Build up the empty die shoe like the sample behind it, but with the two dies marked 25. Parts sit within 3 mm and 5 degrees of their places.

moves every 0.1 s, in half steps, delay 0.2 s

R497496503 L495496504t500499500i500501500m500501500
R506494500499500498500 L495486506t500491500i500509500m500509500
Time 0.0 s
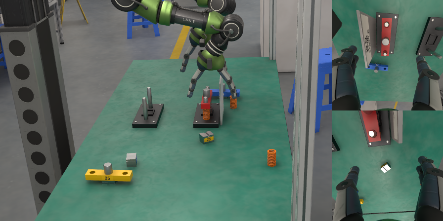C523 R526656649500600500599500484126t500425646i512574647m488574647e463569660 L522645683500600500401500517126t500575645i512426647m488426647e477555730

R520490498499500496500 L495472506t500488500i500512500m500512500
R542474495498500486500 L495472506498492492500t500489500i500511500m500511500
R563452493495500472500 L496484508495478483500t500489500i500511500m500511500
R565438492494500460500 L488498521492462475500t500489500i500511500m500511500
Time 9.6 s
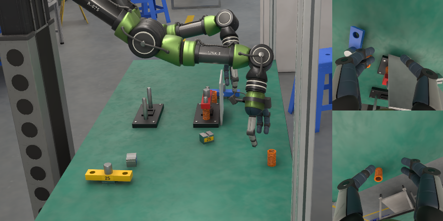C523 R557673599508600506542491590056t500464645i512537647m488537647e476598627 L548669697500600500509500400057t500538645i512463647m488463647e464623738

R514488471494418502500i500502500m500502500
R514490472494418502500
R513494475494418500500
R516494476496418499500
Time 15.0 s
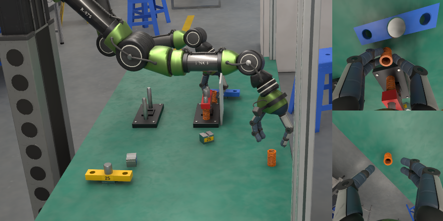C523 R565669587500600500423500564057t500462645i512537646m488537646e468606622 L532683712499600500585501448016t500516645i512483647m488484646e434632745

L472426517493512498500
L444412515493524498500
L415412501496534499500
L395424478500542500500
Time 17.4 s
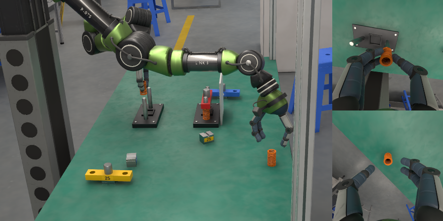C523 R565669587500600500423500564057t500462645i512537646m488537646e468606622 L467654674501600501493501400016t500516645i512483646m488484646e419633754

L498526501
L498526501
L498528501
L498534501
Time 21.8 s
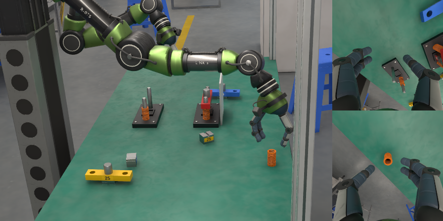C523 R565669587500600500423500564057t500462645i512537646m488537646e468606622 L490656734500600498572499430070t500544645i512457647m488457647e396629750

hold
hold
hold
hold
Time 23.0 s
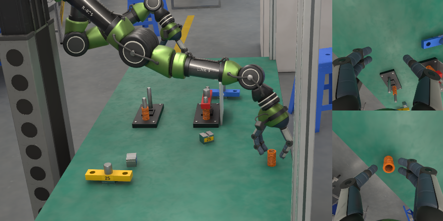C523 R565682587500600501420499560042t500470645i512529646m488529646e471603621 L494656747500600500583500444070t500544645i512457647m488457647e399630746

Rt500504500i500495500m500495500
Rt500504500i500495500m500495500
R498498501t500504500i500495500m500495500
Rt500504500i500495500m500495500
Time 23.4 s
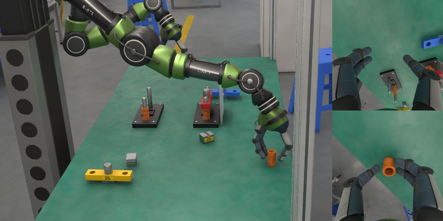C523 R566683587500600500420500560032t500475645i512524646m488524646e472602621 L494656747500600500583500444070t500544645i512457647m488457647e399630746

Rt500504500i500496500m500496500
Rt500504500i500496500m500496500
Rt500504500i500495500m500496500
Rt500504500i500495500m500496500
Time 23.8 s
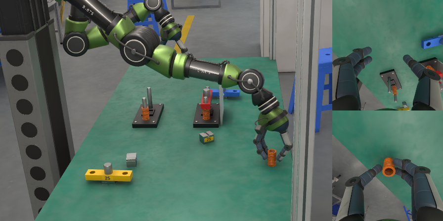C523 R566683587500600500420500560023t500480645i512520646m488519646e472602621 L494656747500600500583500444070t500544645i512457647m488457647e399630746

Rt500499500i500501500m500495500
Rt500503499i500497499m500498499
Rt500508497i500493498m500495498
Rt500510496i500492497
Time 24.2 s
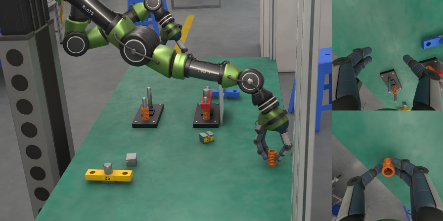C523 R566683587500600500420500560019t500481646i512518647m488516647e472602621 L494656747500600500583500444070t500544645i512457647m488457647e399630746

Rt500509497m500494498
hold
R496490501m500493498
R496474501i500492498 L498500501
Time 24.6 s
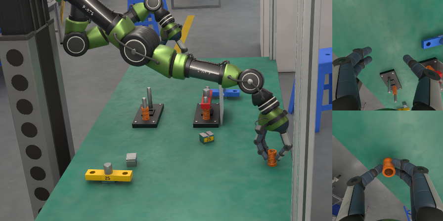C523 R566683587500600500420500560017t500483645i512517646m488516646e472602621 L494656747500600500583500444070t500544645i512457647m488457647e399630746

R487460512500498500500
R471452534500494500500t500509497m500493497
R445454565500490500500i500492497
R422456591500488500500t500511497i500491497m500492497
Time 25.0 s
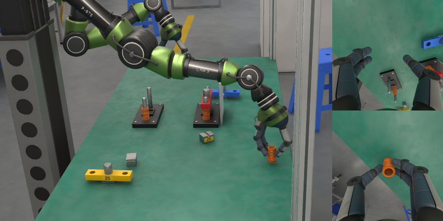C523 R565679588500600500420500560017t500483645i512517647m488516647e470604621 L494656747500600500583500444070t500544645i512457647m488457647e399630746

R405460611500488500500t500512496i500490496m500491497
R397464620500488500500
R392468624501488502500
R393470626501488502500
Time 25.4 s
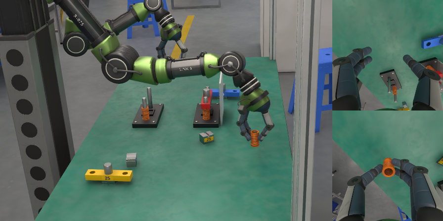C523 R553672603501600500416501555016t500483645i512517647m488516646e455618629 L494656747500600500583500444070t500544645i512457647m488457647e399630746

R393470626501488502500
R393470626501490502500
R391470626501490502500
R391472626501490502500
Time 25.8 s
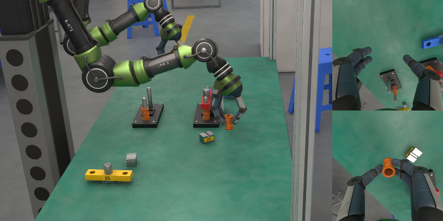C523 R535667624501600500413501549016t500483645i512517646m488516646e437628637 L494656747500600500583500444070t500544645i512457647m488457647e399630746

R392472624501488502500
R392472624501488502500
R392472624501490502500
R393472626501490502500
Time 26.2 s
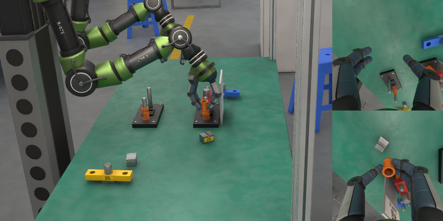C523 R517662645501600499410501543016t500483645i512517646m488516646e421632642 L494656747500600500583500444070t500544645i512457647m488457647e399630746

R393472626503490501500
R392474624503488501500
R390476624503488501500
R390476624501488502500
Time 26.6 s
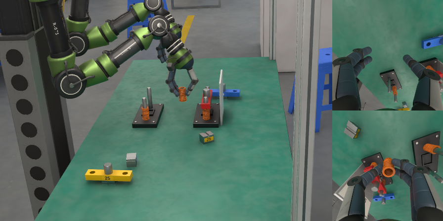C523 R500657666501600499407501538016t500483645i512517646m488516646e409633642 L494656747500600500583500444070t500544645i512457647m488457647e399630746

R392480624501488502500
R395486621501486502500
R409494604503488501500
R430502578503488501500
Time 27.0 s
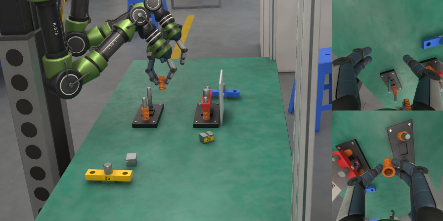C523 R482654686501600499405501531016t500483645i512517646m488516646e405633640 L494656747500600500583500444070t500544645i512457647m488457647e399630746

R457506549
R477506526
R491502511500498500500
hold
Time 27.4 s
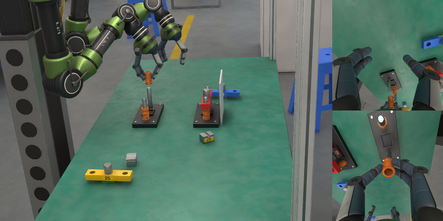C523 R471654699501600500403501525016t500483645i512517646m488516646e405633641 L494656747500600500583500444070t500544645i512457647m488457647e399630746

hold
hold
R500510500503500501500
R502520499
R501526497
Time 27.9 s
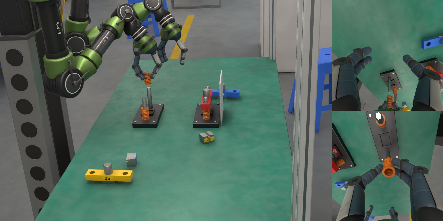C523 R471654699501600500403501525016t500483645i512517646m488516646e405633641 L494656747500600500583500444070t500544645i512457647m488457647e399630746

R499526498
R497528499
R498534501
R498548501
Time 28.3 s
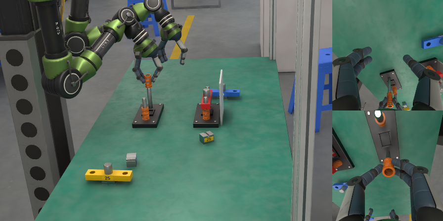C523 R471658699500600501403500525016t500483645i512517646m488516646e404633640 L494656747500600500583500444070t500544645i512457647m488457647e399630746

R498560501
R497570499
R497570499
R497560499
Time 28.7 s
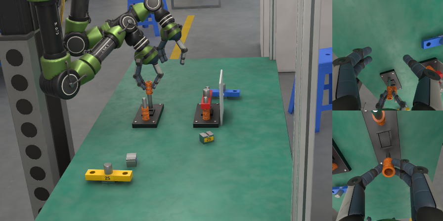C523 R471665700500600501403500525016t500483645i512517646m488516646e403633638 L494656747500600500583500444070t500544645i512457647m488457647e399630746

R497546499
R497532499
R499522498
hold
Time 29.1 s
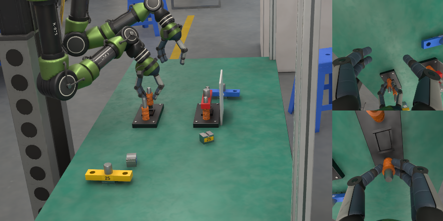C523 R471677699500600501403500525016t500483645i512517646m488516646e401633636 L494656747500600500583500444070t500544645i512457647m488457647e399630746

hold
R498500501
hold
hold
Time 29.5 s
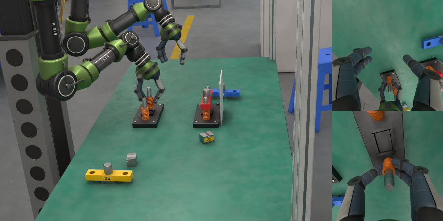C523 R471679699500600501403500525016t500483645i512517646m488516646e401633636 L494656747500600500583500444070t500544645i512457647m488457647e399630746

R498500501t500506498i500495498m500495498
R497502499t500499500i500499500m500499500
Rt500498500i500501500m500502500
Rt500497500i500503500m500503500
Rt500497500i500504500m500504500
R500500500t500494500i500507500m500507500
hold
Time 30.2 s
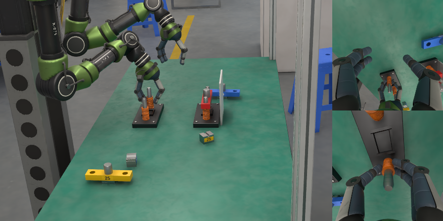C523 R471679699500600501403500525021t500480645i512519647m488518646e401633636 L494656747500600500583500444070t500544645i512457647m488457647e399630746

Rt500496500
R498496501t500496500i500504500m500504500
R497482499t500488500i500511500m500512500
R497464499t500486500i500514500m500514500
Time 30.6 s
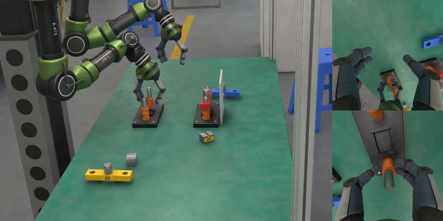C523 R471679700500600501403500525034t500474645i512525647m488525646e401633636 L494656747500600500583500444070t500544645i512457647m488457647e399630746

R499440498
R499422498
R504414492500506500500
R511418480501514502500
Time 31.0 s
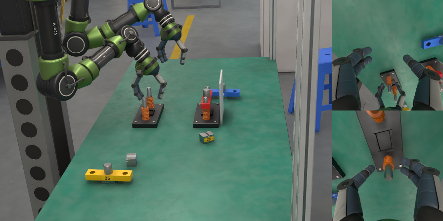C523 R471673699500600501403500525059t500461645i512538647m488537646e401633636 L494656747500600500583500444070t500544645i512457647m488457647e399630746

R528434456501526502500
R547452429499534504500
R566476402499542503500
R580496387498544501500
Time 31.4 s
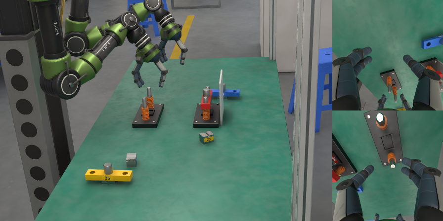C523 R474660695500600502406499534061t500460645i512539647m488539646e403633639 L494656747500600500583500444070t500544645i512457647m488457647e399630746

R587514376497546499500
R590524371497546499500
R590530371497546499500
R592534371497546499500
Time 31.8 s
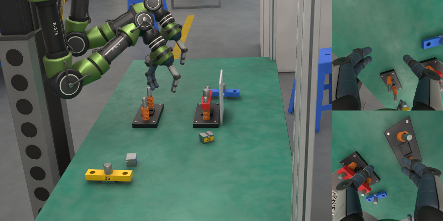C523 R487659676499600502417498556061t500460645i512539647m488539646e405633641 L494656747500600500583500444070t500544645i512457647m488457647e399630746

R592536371496546499500
R592536371495546497500
R590536371497544497500
R587536376497542497500
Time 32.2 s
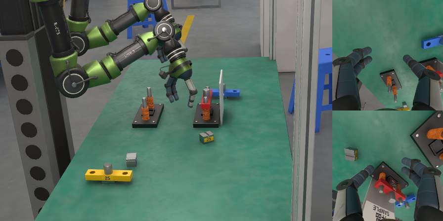C523 R503665655499600501435498576062t500460645i512539647m488539646e412633643 L494656747500600500583500444070t500544645i512457647m488457647e399630746

R572530396497536499500
R553522423497528499500
R530512455
hold
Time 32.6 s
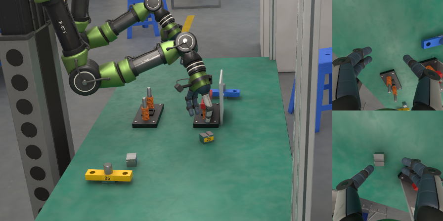C523 R516670636499600501454499589062t500460645i512539647m488539646e423631642 L494656747500600500583500444070t500544645i512457647m488457647e399630746

hold
hold
hold
hold
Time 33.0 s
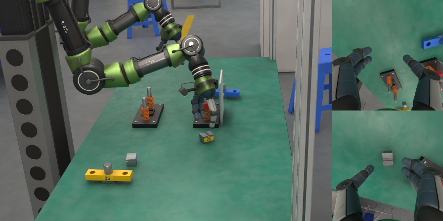C523 R519671632500600500459500591062t500460645i512539647m488539646e427630642 L494656747500600500583500444070t500544645i512457647m488457647e399630746

hold
R500518500499502498500t500505500i500495500m500495500
R500538500
R498558501t500505500i500495500m500495500
R498566501502502499500t500505500i500495500m500495500
R498558501t500505500i500495500m500495500
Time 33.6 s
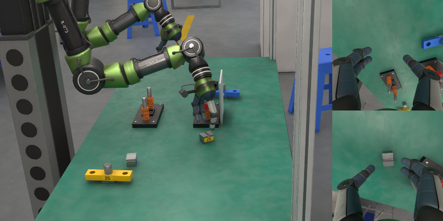C523 R519674632500600500459501591055t500463645i512536647m488536646e427631642 L494656747500600500583500444070t500544645i512457647m488457647e399630746

R497542499t500505500i500495500m500495500
R497524499t500505500i500495500m500495500
Rt500505500i500495500m500495500
Rt500505500i500495500m500495500
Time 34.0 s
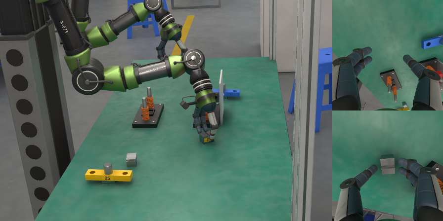C523 R520684632500600500460500592044t500469645i512531647m488530647e426631642 L494656747500600500583500444070t500544645i512457647m488457647e399630746

Rt500505500i500495500m500495500
Rt500505500i500495500m500495500
Rt500505500i500495500m500495500
Rt500505500i500495500m500499500
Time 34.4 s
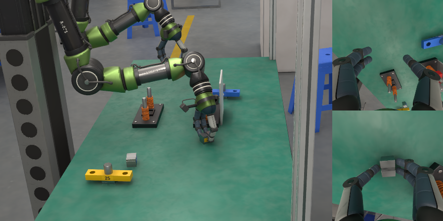C523 R519685632500600500460500592033t500475645i512525647m488525647e426631642 L494656747500600500583500444070t500544645i512457647m488457647e399630746

Rt500501500i500499500m500499500
Rt500510496i500492497m500492497
Rt500519491i500484494m500484494
Rt500525488i500479492m500479492
hold
Ri500479492
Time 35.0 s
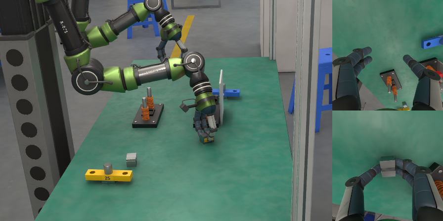C523 R519686632500600500460500592025t500480645i512522647m488522646e426631642 L494656747500600500583500444070t500544645i512457647m488457647e399630746

Rm500479493
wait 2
R498484501
R495468504500496500500
R481448525500482500500
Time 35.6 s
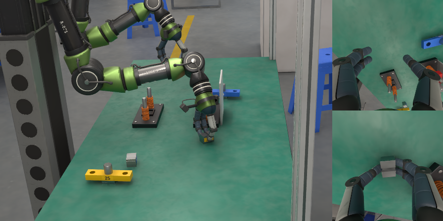C523 R519686632500600500460500592024t500481644i512522647m488522646e426631642 L494656747500600500583500444070t500544645i512457647m488457647e399630746

R460438552498464501500
R438434582498452501500
R425438601500448500500
R416444612500448500500
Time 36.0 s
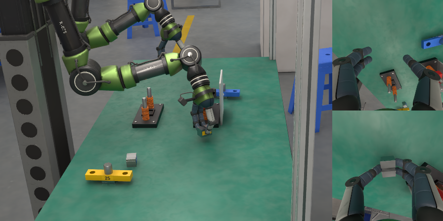C523 R517679635500600500452500588024t500481644i512522647m488522646e423631642 L494656747500600500583500444070t500544645i512457647m488457647e399630746

R412450615502450499500
R410452616502450499500
R408454616503452501500
R407458617503452501500
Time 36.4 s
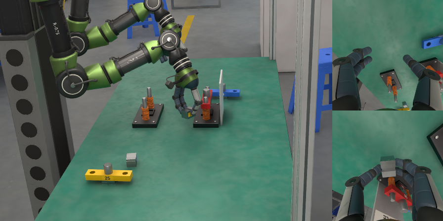C523 R504669653501600499428501570024t500481644i512522647m488522646e410633642 L494656747500600500583500444070t500544645i512457647m488457647e399630746

R404462616503450503500
R401476606503450503500
R402492595503452503500t500522491i500478492m500479492
R407526571501456504500
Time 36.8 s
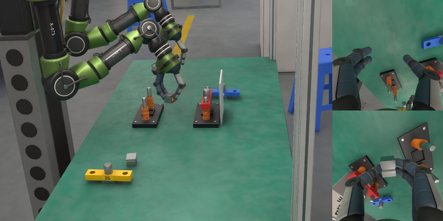C523 R489662672501600500412501547024t500481644i512522647m488522646e402633639 L494656747500600500583500444070t500544645i512457647m488457647e399630746

R416554547501460504500
R438564523501470502500
R462558512501480502500
R482538503
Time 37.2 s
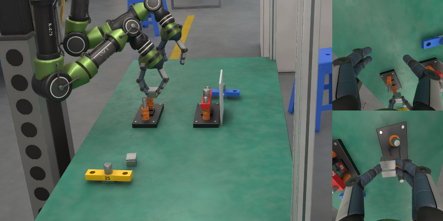C523 R474665686499600500403499522024t500481644i512521647m488521646e397633633 L494656747500600500583500444070t500544645i512457647m488457647e399630746

hold
hold
R498500501
hold
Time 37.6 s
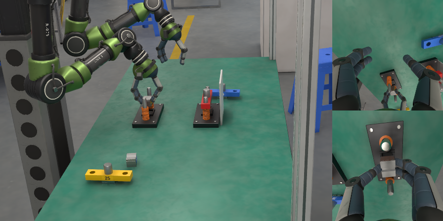C523 R469673687498600500401498514024t500481644i512521647m488521646e394632629 L494656747500600500583500444070t500544645i512457647m488457647e399630746

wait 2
R497514499506500494500
R497528499512500490500
R495534497
R497528499
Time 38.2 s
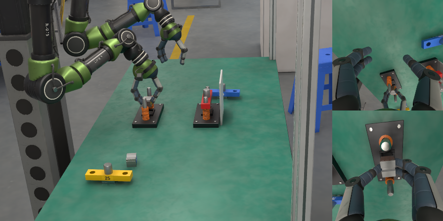C523 R469673687499600501401499514024t500481644i512521647m488521646e393632628 L494656747500600500583500444070t500544645i512457647m488457647e399630746

R497518499
R500512500
R497506499
R495502497
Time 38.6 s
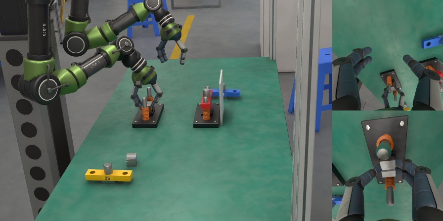C523 R469679687503600505401502514024t500481644i512521647m488521646e390631625 L494656747500600500583500444070t500544645i512457647m488457647e399630746

R492500496
hold
R495500497499500503500
R497502499495500506500
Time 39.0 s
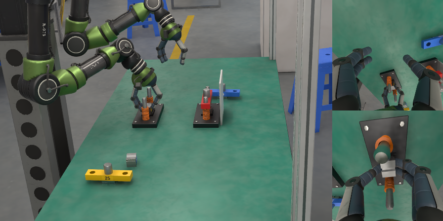C523 R469680687503600505401502514024t500480644i512521647m488521646e390631625 L494656747500600500583500444070t500544645i512457647m488457647e399630746

R500504500492500509500
R503504501492500509500
R503506501494500508500
R501506502
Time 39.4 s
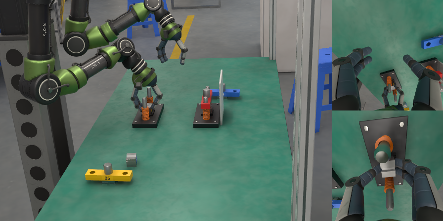C523 R469680687501600503401500514024t500480644i512521647m488521646e391631626 L494656747500600500583500444070t500544645i512457647m488457647e399630746

hold
hold
hold
R500502500t500512496i500489496m500489496
